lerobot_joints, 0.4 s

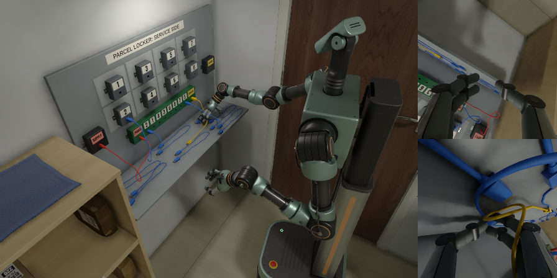R joints 47 18 39 55 -67 -138, 736 -300 837, 50 51 -69, -49 83 26, 1, tips 0 -8 140, 12 16 145, -12 4 141. L joints -20 6 137 14 -64 -68, 468 205 892, 78 -19 -60, -9 91 -41, 26, tips 0 22 145, 12 -22 147, -12 -21 146. Torso joints 681. Base. Camera 85 1007 1849, 33 -71 -62, -92 -38 -5
{"right_j1.pos": 47.0, "right_j2.pos": 18.2, "right_j3.pos": 38.9, "right_j4.pos": 55.0, "right_j5.pos": -66.7, "right_j6.pos": -138.3, "right_grip.pos": 1, "right_thumb_x.pos": 0.0, "right_thumb_y.pos": -8.5, "right_thumb_z.pos": 140.5, "right_index_x.pos": 11.5, "right_index_y.pos": 15.9, "right_index_z.pos": 144.8, "right_middle_x.pos": -11.5, "right_middle_y.pos": 3.7, "right_middle_z.pos": 140.7, "left_j1.pos": -19.9, "left_j2.pos": 5.8, "left_j3.pos": 136.5, "left_j4.pos": 14.1, "left_j5.pos": -63.9, "left_j6.pos": -68.3, "left_grip.pos": 21, "left_thumb_x.pos": 0.0, "left_thumb_y.pos": 22.2, "left_thumb_z.pos": 145.1, "left_index_x.pos": 11.5, "left_index_y.pos": -21.7, "left_index_z.pos": 146.5, "left_middle_x.pos": -11.5, "left_middle_y.pos": -21.1, "left_middle_z.pos": 146.2, "t1.pos": 681.0, "forward.pos": 0.0, "left.pos": 0.0, "turn_left.pos": 0.0}

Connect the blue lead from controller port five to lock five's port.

{"right_j1.pos": 47.0, "right_j2.pos": 18.1, "right_j3.pos": 38.7, "right_j4.pos": 54.9, "right_j5.pos": -66.6, "right_j6.pos": -138.4, "right_grip.pos": 0, "right_thumb_x.pos": 0.0, "right_thumb_y.pos": 15.1, "right_thumb_z.pos": 126.7, "right_index_x.pos": 11.5, "right_index_y.pos": -10.8, "right_index_z.pos": 133.2, "right_middle_x.pos": -11.5, "right_middle_y.pos": -9.7, "right_middle_z.pos": 135.1, "left_j1.pos": -19.8, "left_j2.pos": 5.8, "left_j3.pos": 136.5, "left_j4.pos": 14.1, "left_j5.pos": -63.9, "left_j6.pos": -68.3, "left_grip.pos": 21, "left_thumb_x.pos": 0.0, "left_thumb_y.pos": 22.3, "left_thumb_z.pos": 145.1, "left_index_x.pos": 11.5, "left_index_y.pos": -21.6, "left_index_z.pos": 146.3, "left_middle_x.pos": -11.5, "left_middle_y.pos": -21.4, "left_middle_z.pos": 146.3, "t1.pos": 680.9, "forward.pos": 0.1, "left.pos": 0.2, "turn_left.pos": 0.0}
